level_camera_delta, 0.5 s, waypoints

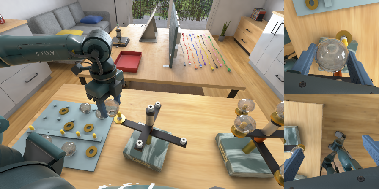R 530 209 -24, 0 100 -2, 18 -2 -98, 110. L -104 341 314, -1 100 -1, 50 1 86, 57. Base. Head 28 42. Camera 579, 0 67 74, 100 0 0

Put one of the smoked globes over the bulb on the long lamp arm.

R499500500500500500500 L525493499500499499493 B500500500 E498499
